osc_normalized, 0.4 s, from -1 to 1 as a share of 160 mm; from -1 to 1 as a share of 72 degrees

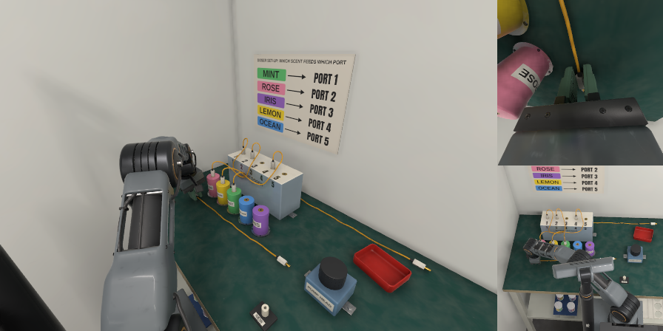R 378 500 20, 17 1 -99, -98 -9 -17, 14. Base. Camera 94 -205 530, 55 69 -47, 78 -63 -2

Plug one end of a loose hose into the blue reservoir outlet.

[-0.097, -0.013, 0.447, -0.014, -0.074, 0.113, 1.00, 0.000, 0.000, 0.000]
